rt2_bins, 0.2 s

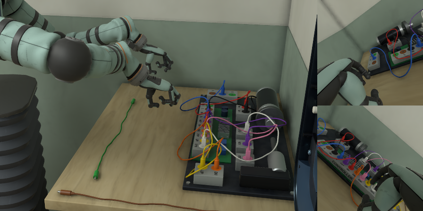R 545 -94 967, 18 11 -98, 97 -21 15, 16, tips 14 20 90, 14 60 91, 5 36 62. L 567 206 963, 17 -20 -96, -97 -18 -13, 16, tips 14 -19 91, 14 -59 92, 6 -37 62. Base. Camera 404 -1253 1484, 10 91 -40, 99 -10 1

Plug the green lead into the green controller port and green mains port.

0 98 106 119 113 136 125 205 128 128 128 128 128 128 128 128 128 111 135 119 152 132 116 205 128 128 128 128 128 128 128 128 128 128 128 128
